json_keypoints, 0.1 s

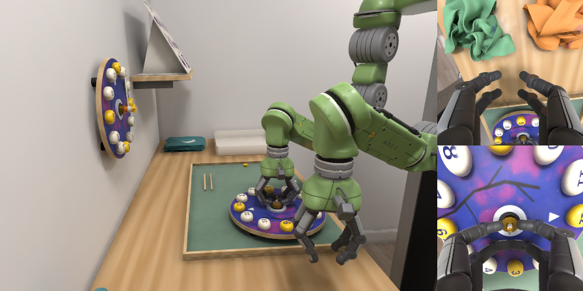R 437 12 44, 0 1 -100, 100 -9 0, 19, tips 18 -17 131, 18 18 131, -18 5 130, -18 -5 130. L 431 339 123, 0 0 -100, 98 -18 0, 29, tips 19 23 147, 18 -23 146, -18 -23 146, -18 22 146. Base. Camera 643 784 463, -5 -96 -29, -100 6 -2
{"right": {"points": [437.3, 11.1, 164.3, 418.2, 13.5, 44.3, 456.6, 10.0, 44.3], "thumb": [17.5, -16.8, 130.5], "index": [18.4, 17.8, 130.5], "middle": [-18.4, 5.2, 129.9], "ring": [-18.4, -4.6, 129.6]}, "left": {"points": [430.6, 339.5, 242.9, 454.8, 334.7, 122.9, 406.3, 343.4, 122.9], "thumb": [18.6, 22.8, 146.6], "index": [18.4, -22.6, 146.4], "middle": [-18.4, -22.8, 146.5], "ring": [-18.4, 22.3, 146.4]}, "base": [0.0, 0.0, 0.000]}

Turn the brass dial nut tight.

{"right": {"points": [434.7, 11.2, 160.7, 423.1, 14.5, 40.7, 446.3, 8.1, 40.7], "thumb": [18.6, 9.2, 111.0], "index": [17.4, -18.2, 100.5], "middle": [-18.4, -26.9, 98.7], "ring": [-18.4, 26.7, 99.5]}, "left": {"points": [431.5, 339.6, 242.6, 455.5, 334.7, 122.5, 407.0, 343.4, 122.6], "thumb": [18.6, 22.2, 146.5], "index": [18.4, -22.9, 146.5], "middle": [-18.4, -23.2, 146.6], "ring": [-18.4, 22.2, 146.3]}, "base": [-0.1, -0.1, 0.000]}
